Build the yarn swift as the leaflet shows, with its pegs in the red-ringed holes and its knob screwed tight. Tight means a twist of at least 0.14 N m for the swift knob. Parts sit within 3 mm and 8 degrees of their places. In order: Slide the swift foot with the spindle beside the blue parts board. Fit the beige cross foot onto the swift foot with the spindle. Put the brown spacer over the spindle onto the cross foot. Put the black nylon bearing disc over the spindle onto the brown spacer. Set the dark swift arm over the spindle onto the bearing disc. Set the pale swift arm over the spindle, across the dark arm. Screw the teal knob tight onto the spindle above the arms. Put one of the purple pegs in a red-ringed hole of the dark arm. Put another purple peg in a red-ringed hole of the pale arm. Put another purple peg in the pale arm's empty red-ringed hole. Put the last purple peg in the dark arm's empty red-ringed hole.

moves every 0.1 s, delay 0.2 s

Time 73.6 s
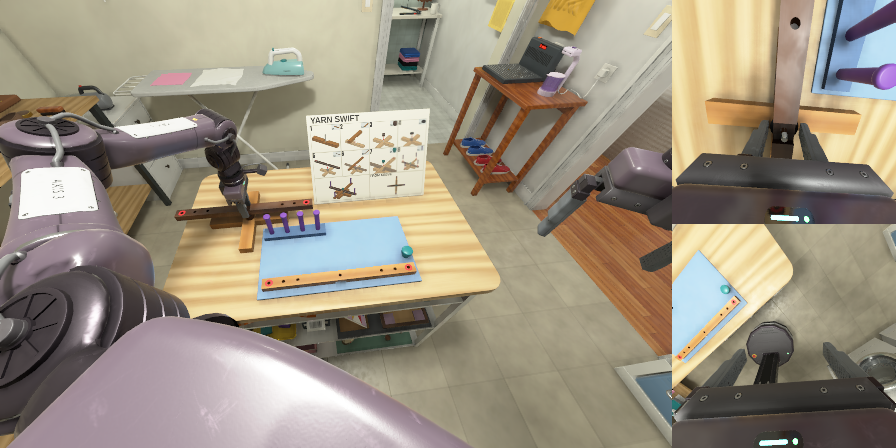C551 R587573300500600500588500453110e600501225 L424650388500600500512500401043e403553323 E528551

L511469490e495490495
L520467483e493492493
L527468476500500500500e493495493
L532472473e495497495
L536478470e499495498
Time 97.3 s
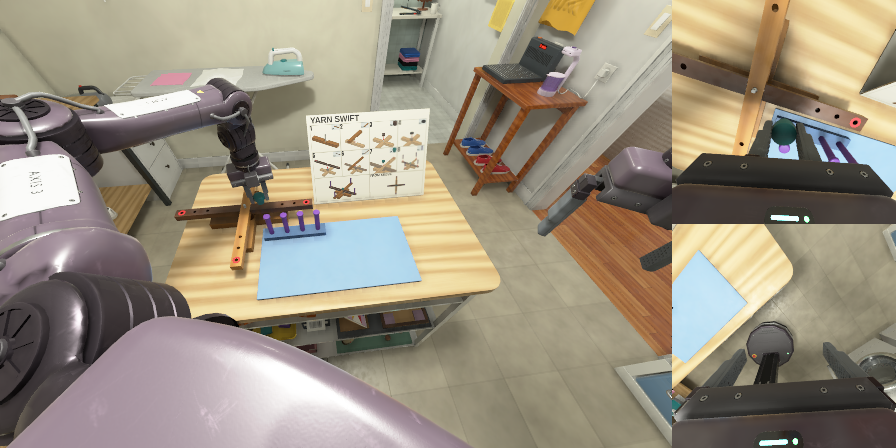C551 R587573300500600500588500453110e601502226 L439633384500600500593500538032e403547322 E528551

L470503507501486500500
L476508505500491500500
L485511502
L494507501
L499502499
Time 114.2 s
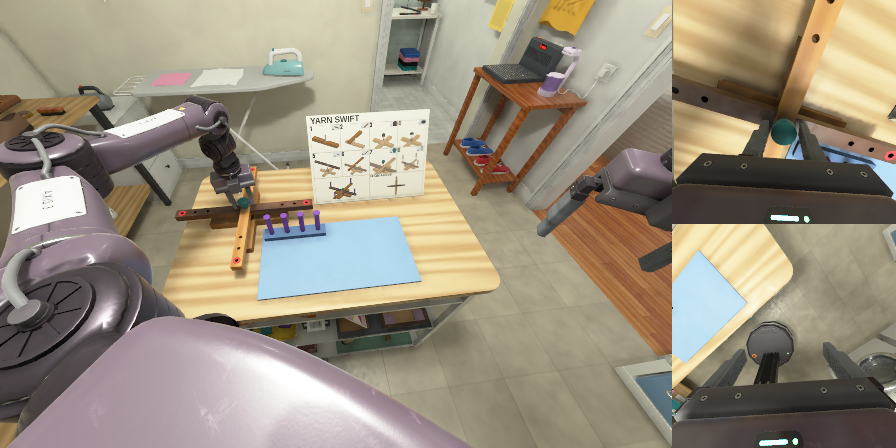C551 R587573300500600500588500453110e601502226 L424643388501600500590500544042e400557321 E528551

hold
L501498499500500500485
hold
hold
hold
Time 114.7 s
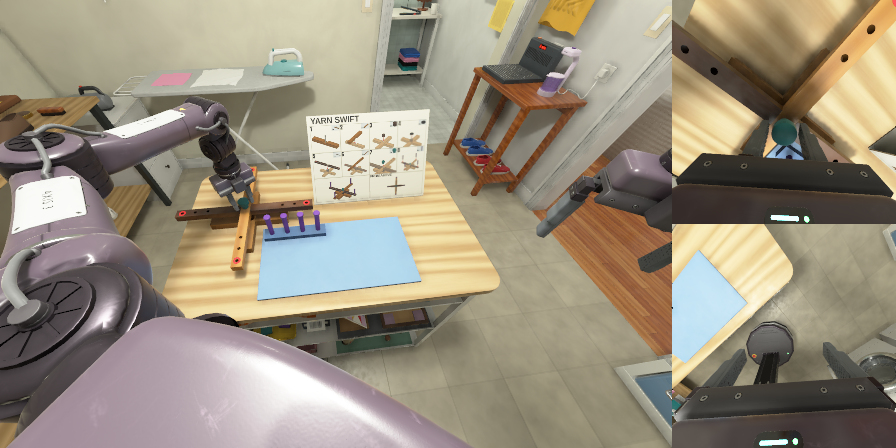C551 R587574300500600500588500453110e601502226 L424643388501600500575500566042e400556321 E528551

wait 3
L500499498500500500494
hold
hold
L500500499500522500500
L500501499501544500500
L500501498501551500500
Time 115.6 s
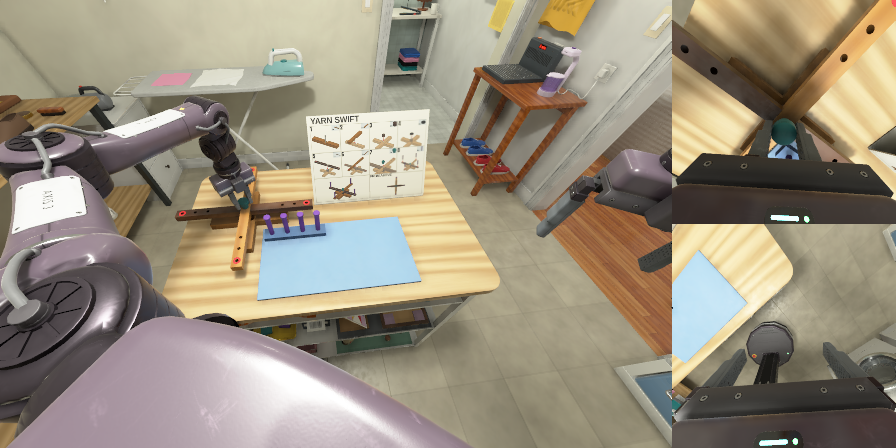C551 R587574300500600500588500453110e601502226 L424643388501600500575500566032e400556321 E528551

L500502499500552500500
L500502499500552500500e503496503
L500503498500552500500
L500503499500553500500
L500503498500553500500
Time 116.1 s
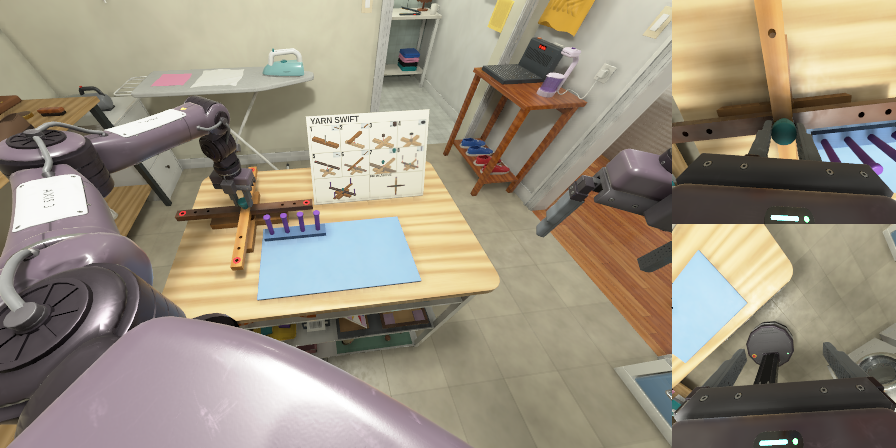C551 R587573300500600500588500453110e601502226 L424643389501600500600499491032e400555321 E528551

L500503498501552500500
L500503499500552500500
L500503499500552500500
Re499500503 L500503498501552500500e502496502
L500503499501552500500
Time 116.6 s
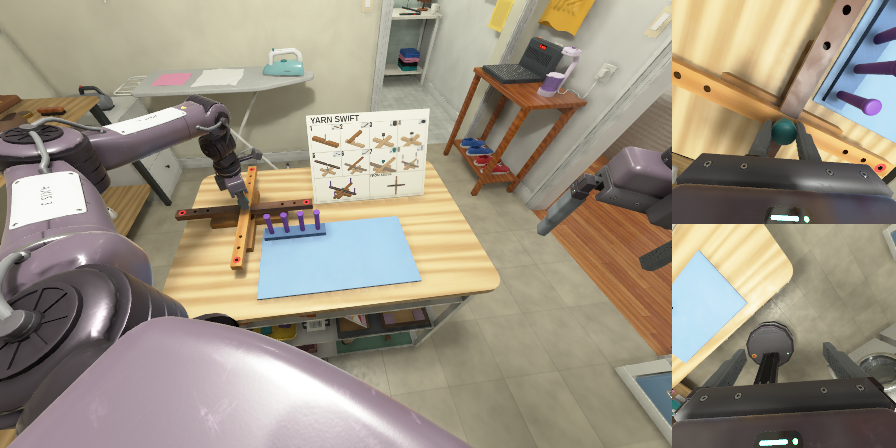C551 R587573300500600500588500453110e601502226 L424642389501600500539499408032e401554322 E528551

L500503499500553500500
L500503499501553500500
L500503499501552500500
L500503499501552500500
L500503499501552500500e502495501
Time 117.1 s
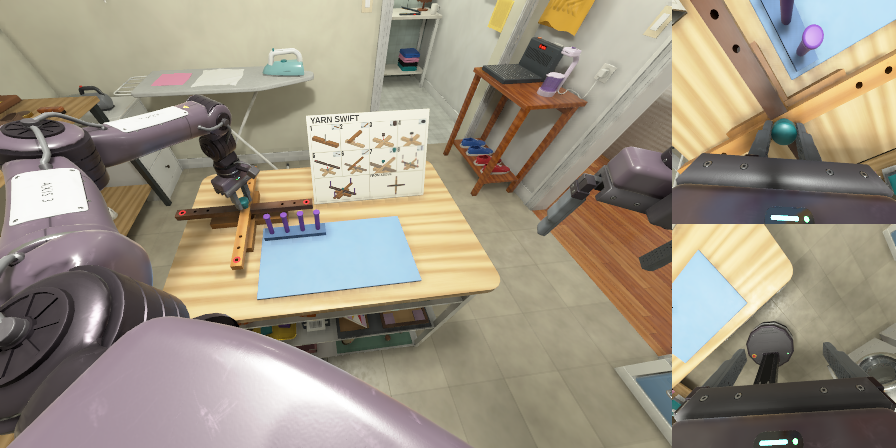C551 R587573300500600500588500453110e601502227 L424642389501600500444500417032e401553322 E528551

L500503499500552500500
L500502499500552500500
L500502499501553500500
L500502499501553500500
L500501499500552500500
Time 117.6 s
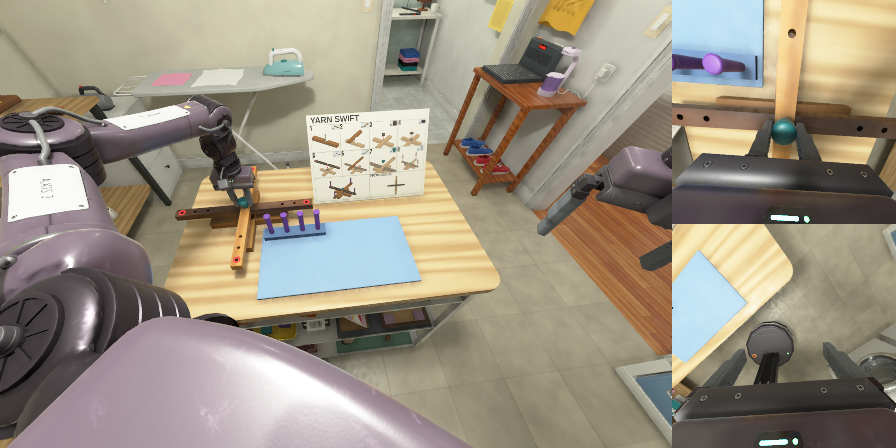C551 R587573300500600500588500453110e601502227 L424642389500600500400500500032e401551322 E528551

L500500499500552500500e504495503
L500500499500552500500
L500499499500549500510
L500499499501530500500
L500499498501510500500
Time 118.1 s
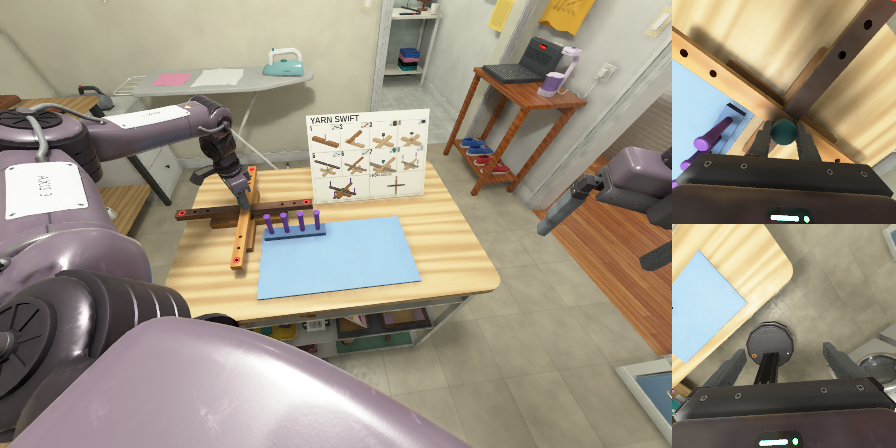C551 R587573300500600500588500453110e601502226 L424643388500600500437500578032e402549322 E528551

hold
L500499499500500500500
hold
L501498498500496500500
L501498498500478500500
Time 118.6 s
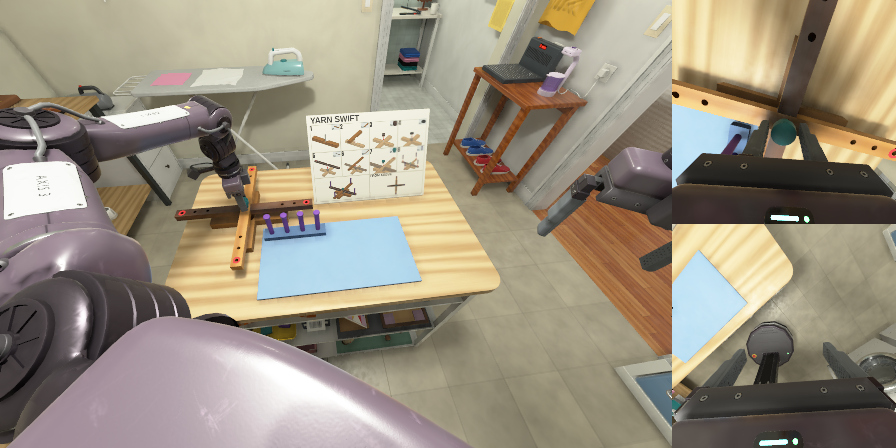C551 R587573300500600500588500453110e601502226 L424643388500600500469500595042e402549322 E528551

L500499498500459500500
L500499498500450500500
L501499499500449500500e504500503
L501499499500448500500
L501498499500449500500
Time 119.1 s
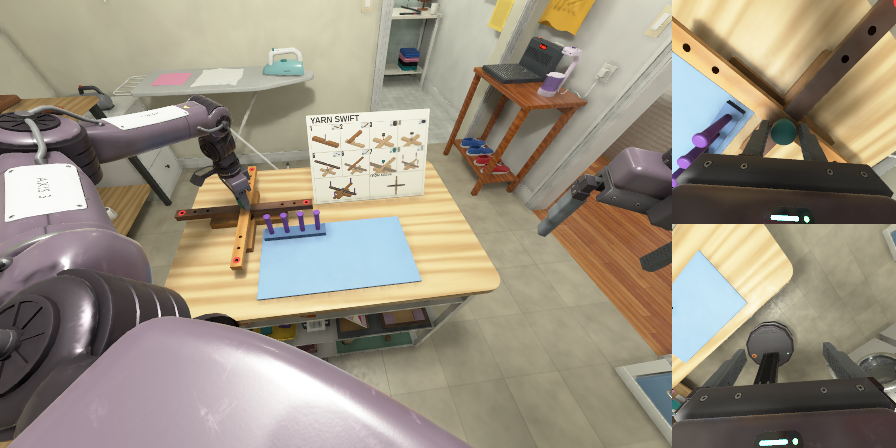C551 R587573300500600500588500453110e601502226 L424643388501600500426501567042e401550321 E528551

L500499498500448500500
L500499498500448500500
L500499498500448500500
L500499499500449500500
L500499499499449500500e503500503
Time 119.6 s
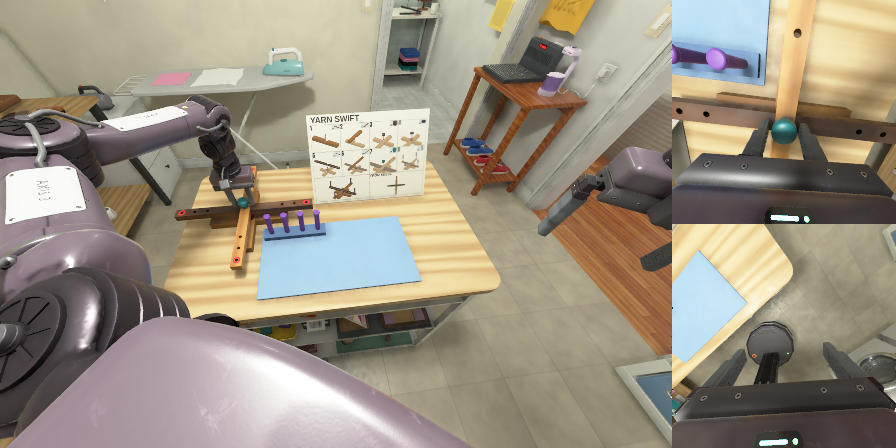C551 R587573300500600500588500453110e601502226 L424642388501600500403501475042e401552321 E528551

L500499498499449500500
L501498499500448501500
L500499498500448501500
L500499498500449500500
L500499498500448500500
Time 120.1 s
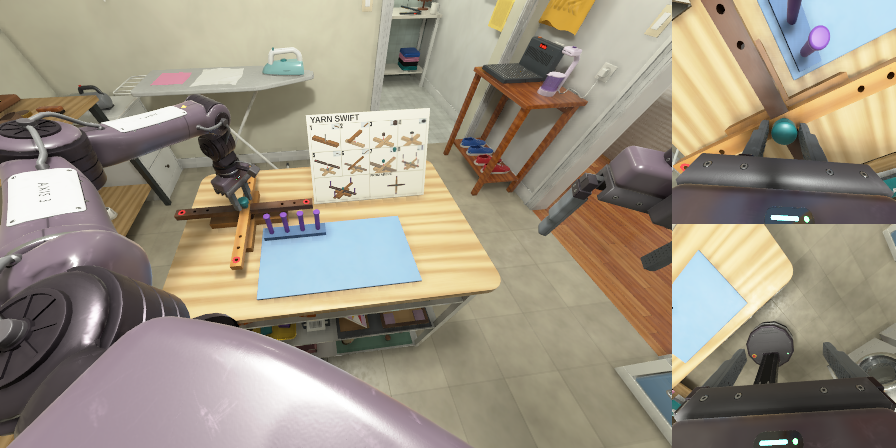C551 R587573300500600500588500453110e601502226 L424642388500600500467500406042e401552321 E528551

L501499499500448500500e502500503
L501499499500449500500
L501498499500449500500
L500499498500449500500
L500499498500448500500
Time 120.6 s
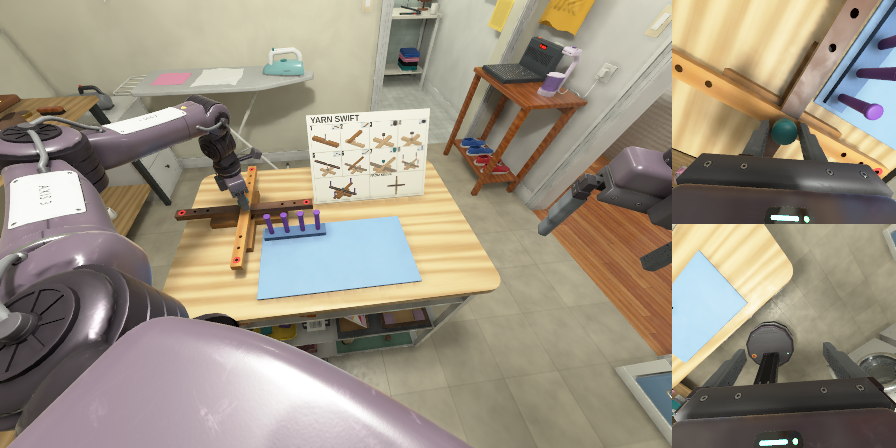C551 R587573300500600500588500453110e601502226 L424642388500600500552500415042e401554321 E528551

L501499498500448500500
L501499498500449500500e502500503
L501499498500449500500
L501498499500448500500
L500499499500452500500
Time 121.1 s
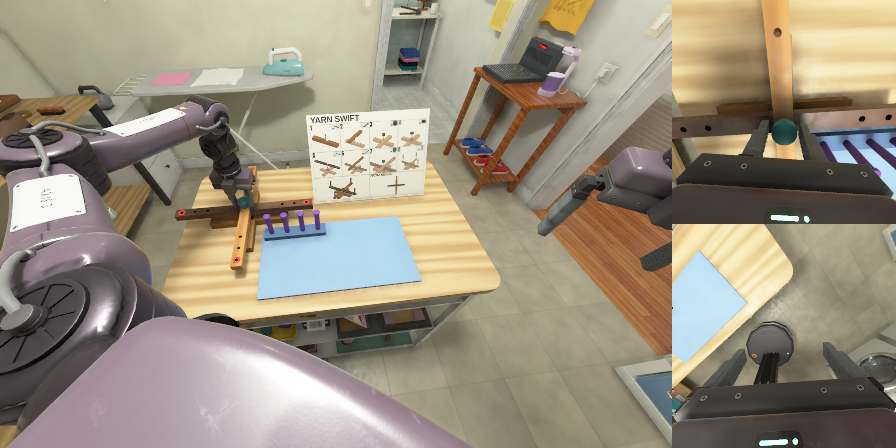C551 R587573300500600500588500453110e601502226 L424643388500600500600500506042e400555321 E528551

L500499498500470499500
hold
L500499498500499500500
L501499499500500500485
hold
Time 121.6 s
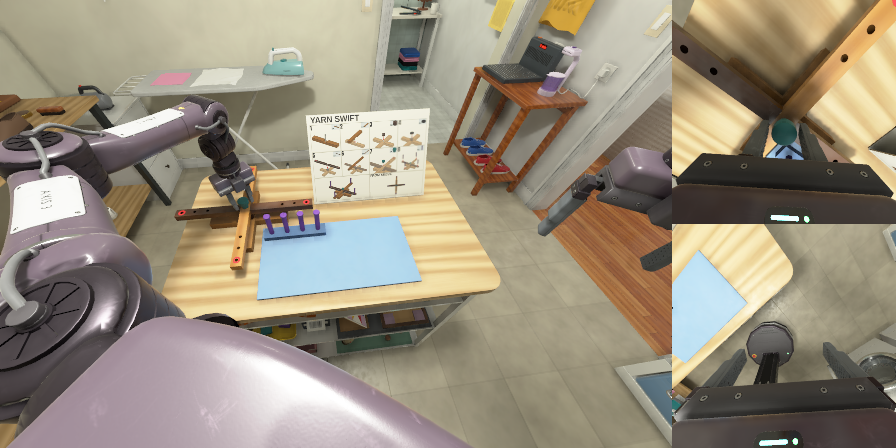C551 R587573300500600500588500453110e601502226 L424642388501600500575499566042e400556320 E528551

hold
hold
hold
hold
hold
